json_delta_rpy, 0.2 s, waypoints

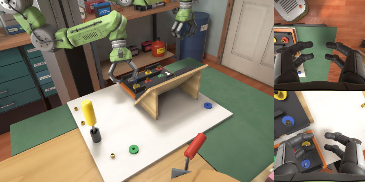R 377 -158 85, 27 -34 -90, -79 -61 0, 25, tips 18 -20 131, 18 21 131, -18 21 131, -18 -21 131. L 507 242 157, 0 0 -100, 51 86 0, 30, tips 18 23 131, 18 -23 131, -18 -22 130, -18 23 131. Base. Camera 778 -715 529, -43 69 -59, 88 48 -7

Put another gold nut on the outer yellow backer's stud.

{"right": {"position": {"x": -34.0, "y": -43.5, "z": -5.1}, "rotation": {"roll": -3.2, "pitch": -2.1, "yaw": -9.9}, "thumb": {"thumb_x": 0.0, "thumb_y": 0.2, "thumb_z": 0.3}, "index": {"index_x": 0.0, "index_y": 0.0, "index_z": -0.1}, "middle": {"middle_x": 0.0, "middle_y": 0.1, "middle_z": 0.1}, "ring": {"ring_x": 0.0, "ring_y": -0.1, "ring_z": -0.1}}, "left": {"position": {"x": 0.2, "y": 0.2, "z": -0.1}, "thumb": {"thumb_x": 0.0, "thumb_y": 0.1, "thumb_z": 0.1}, "index": {"index_x": 0.0, "index_y": 0.0, "index_z": 0.6}, "middle": {"middle_x": 0.0, "middle_y": -1.0, "middle_z": 0.7}, "ring": {"ring_x": 0.0, "ring_y": 0.0, "ring_z": 0.7}}, "base": {"forward": 0.1, "left": 0.0, "turn_left": 0.0}}
